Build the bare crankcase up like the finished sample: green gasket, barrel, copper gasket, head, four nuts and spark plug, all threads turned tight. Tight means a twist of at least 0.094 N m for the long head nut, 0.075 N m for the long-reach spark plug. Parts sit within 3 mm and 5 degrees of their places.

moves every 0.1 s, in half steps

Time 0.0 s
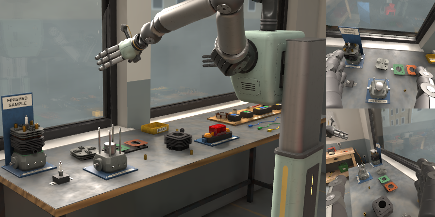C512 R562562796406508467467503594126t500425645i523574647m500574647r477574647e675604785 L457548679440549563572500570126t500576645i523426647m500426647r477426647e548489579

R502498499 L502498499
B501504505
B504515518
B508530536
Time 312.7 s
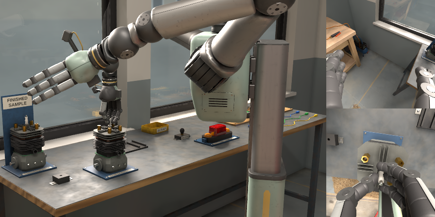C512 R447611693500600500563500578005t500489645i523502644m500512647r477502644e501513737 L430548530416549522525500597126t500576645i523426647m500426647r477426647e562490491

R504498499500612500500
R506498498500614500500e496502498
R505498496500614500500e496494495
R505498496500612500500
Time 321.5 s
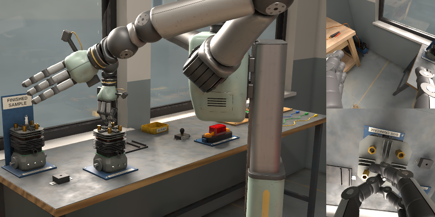C512 R447612695499600500444499417000t500501641i523490640m500511648r477491640e502515739 L429548531416549522525500597126t500576645i523426647m500426647r477426647e563490492

R520496487500560497500t500513492i500502501m500481492r500501501e495492494
R520496484500560497500t500510494i500504502m500482493r500503502e495502497
R516496482499560498500t500515490i500499500m500479490r500499500
R516496482497560500500m500479491
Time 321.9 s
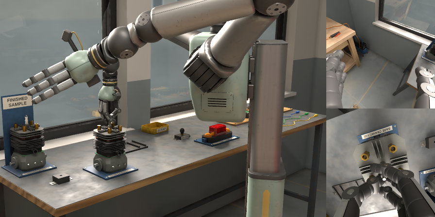C512 R448612696499600501413500451000t500502640i523491641m500511649r477492641e502514738 L429547531416549522525500597126t500576645i523426647m500426647r477426647e563490492

R515496480497560500500
R513494477499558498500t500503498i500507503m500485494r500506503e492496493
R510494477499544498500t500500501i500509504m500487495r500508504e493482488
R507494477498520501500
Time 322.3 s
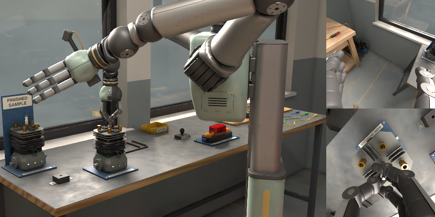C512 R449612695500600501401500487000t500502641i523495643m500511649r477496643e502513738 L430547531416549522525500597126t500576645i523426647m500426647r477426647e562490491

R508496478498504501500t500502499i500505502m500486494
Rt500499500i500504502m500488496r500503501
hold
R505496478t500497501i500505502m500490496r500504501
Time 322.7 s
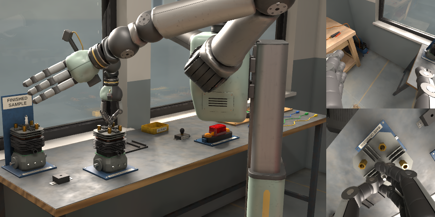C512 R449612695499600501401499488000t500499642i523499645m500511649r477499645e502513738 L430547530416549522525500597126t500576645i523426647m500426647r477426647e562490491

R502496480t500492502i500510502m500497497r500509502
R499496480t500484503i500516502m500504497r500515502
Rt500483502i500516501m500507497r500516501
R499496483t500484502m500507498
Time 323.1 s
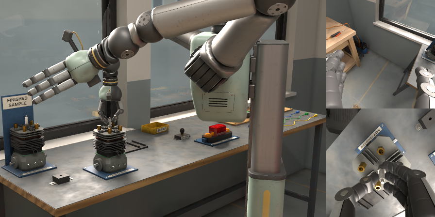C512 R448611693499600500401499487013t500486644i523514646m500516647r477514646e502513737 L430548529416549522525500597126t500576645i523426647m500426647r477426647e562490491

R499498493t500490501
Rt500496500m500502500
R498500501
Rt500501500m500499500
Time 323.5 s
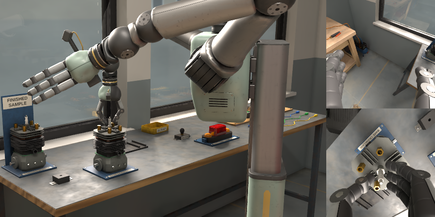C512 R448611693499600500401499487021t500480645i523518646m500519646r477518646e501513737 L430547530416549522525500597126t500576645i523426647m500426647r477426647e562490491

hold
hold
hold
R502498496
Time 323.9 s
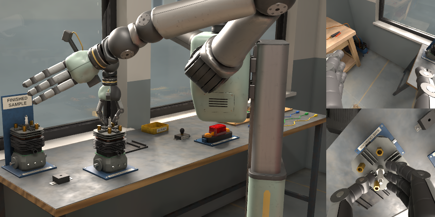C512 R448611693499600500401499487020t500480645i523518646m500518646r477518646e501513737 L430547530416549522525500597126t500576645i523426647m500426647r477426647e562490491

hold
R502500499500492500500t500502500i500499500m500499500r500499500
R503500498500456500500t500503499
R502500496502416499500t500507497i500497499m500498499r500497499e494492492
R502500496502398499500t500501500i500500501m500501500r500500501
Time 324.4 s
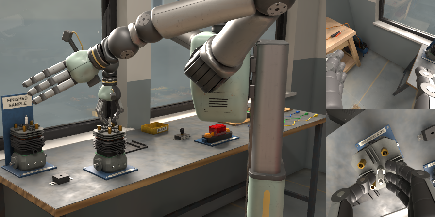C512 R448611693500600500410500456017t500483644i523517646m500517646r477517646e501512736 L430547530416549522525500597126t500576645i523426647m500426647r477426647e562490491

R502500496502394499500t500504499i500498500m500499500r500498500e495486491
R503500495500394500500t500506498i500497499m500497499r500497499
R503500498500394500500t500500501i500498500m500498501r500498500
R503500498500394500500t500497501i500496500m500497501r500496500
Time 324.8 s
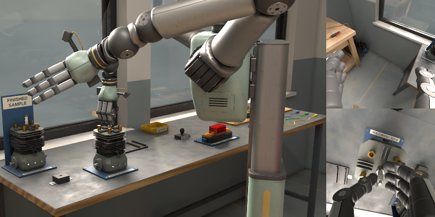C512 R448611693500600500468500405011t500486643i523514646m500515646r477515646e501509735 L430548530416549522525500597126t500576645i523426647m500426647r477426647e562490491

R503498498501392502500m500497501
R503500498503392500500i500495500m500495500r500496500
R503500498502400499500i500495500m500495500r500495500
R502500496502438499500i500495500m500495500
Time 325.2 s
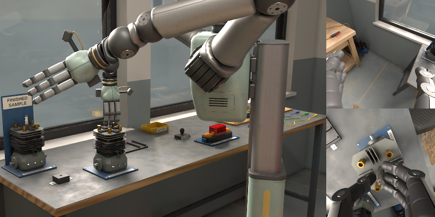C512 R448611692500600500545500410011t500483645i523510647m500512647r477511646e501507734 L430548530416549522525500597126t500576645i523426647m500426647r477426647e562490491

R503500498500476500500i500495500m500500499r500495500
Ri500495500m500501499r500495500
Rt500501500i500500499m500498499r500500499
Rt500505499i500499499m500495499r500499499
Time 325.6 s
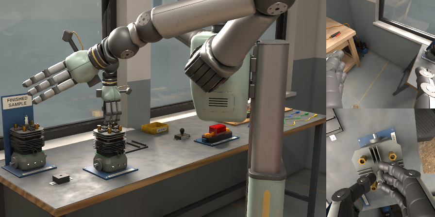C512 R448611693500600500554500416011t500483645i523505646m500512646r477506646e501507734 L430547530416549522525500597126t500576645i523426647m500426647r477426647e562490491

Rt500510497i500497498m500492498r500497498
Rt500512495i500495498m500491497r500495498
Rt500512495i500495498m500490497r500495498
Rt500518491i500493497m500486495r500493497
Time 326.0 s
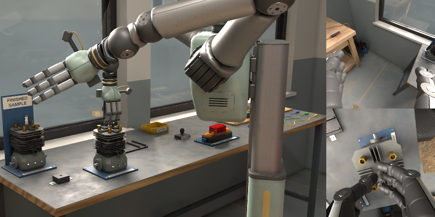C512 R448611693500600500554500416006t500487643i523502644m500510647r477503644e501507734 L430548530416549522525500597126t500576645i523426647m500426647r477426647e562490491

R502498499500502500500t500520489i500493496m500484493r500493496
Rt500521489i500493497m500482492r500493497
Rt500519490m500481492
R502498496501502502500m500480491
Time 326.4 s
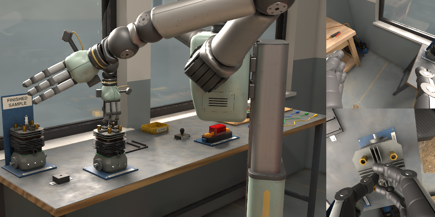C512 R448611693500600500553500415004t500489643i523495641m500511647r477495641e501507734 L430547530416549522525500597126t500576645i523426647m500426647r477426647e562490491

R500498497501504502500m500479491
R502498499500512500500i500499500r500499500
R502498499500524500500
R502498499501532502500
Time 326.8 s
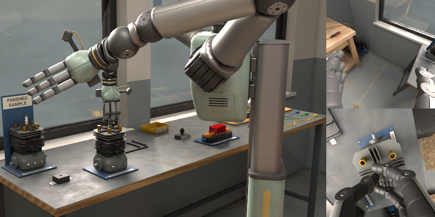C512 R448611693500600499544499410004t500490643i523493641m500512648r477494641e501507734 L430547530416549522525500597126t500576645i523426647m500426647r477426647e562490491

R502498499501532502500
R502498499500520500500i500499500m500477490
hold
hold
